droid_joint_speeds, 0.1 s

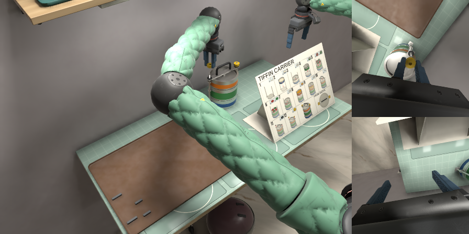R joints 112 69 -99 100 -81 100 -149, 732 -519 241, 0 0 -100, 1 100 0, 110. L joints 111 14 -102 76 -69 88 163, 869 -78 250, 0 0 -100, 97 23 0, 25. Torso joints 539. Base. Camera 65 690 946, 61 -42 -67, -62 -78 -8

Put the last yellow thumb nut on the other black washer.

[0.00, 0.00, 0.00, 0.00, 0.00, 0.00, 0.00, 0.00, -0.06, 0.00, -0.03, 0.02, -0.04, -0.06, 0.01, 1.00, -0.002, 0.000, 0.000, 0.00]
